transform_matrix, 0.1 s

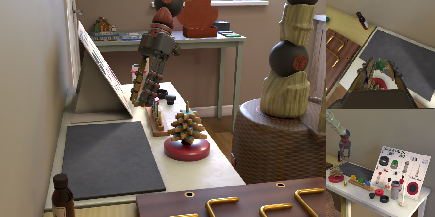R 541 215 193, 31 39 -87, 62 -77 -12, 42. Camera 563 1211 512, -8 -94 -34, -100 8 0
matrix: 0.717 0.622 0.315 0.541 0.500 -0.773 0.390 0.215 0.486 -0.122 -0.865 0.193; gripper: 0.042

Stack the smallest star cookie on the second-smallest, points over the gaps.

matrix: 0.755 0.565 0.334 0.486 0.450 -0.816 0.362 0.201 0.477 -0.123 -0.870 0.199; gripper: 0.037
